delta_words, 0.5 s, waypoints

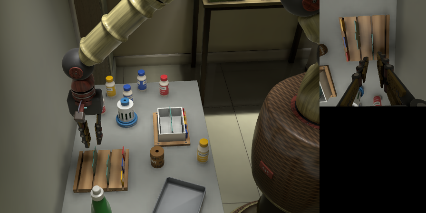R -222 806 767, -1 100 0, -100 -1 -3, 22. Base. Camera 914, -1 66 75, 100 2 0

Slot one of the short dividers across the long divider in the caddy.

R left 1 down 41 tipaway 0 close 9 B500500500
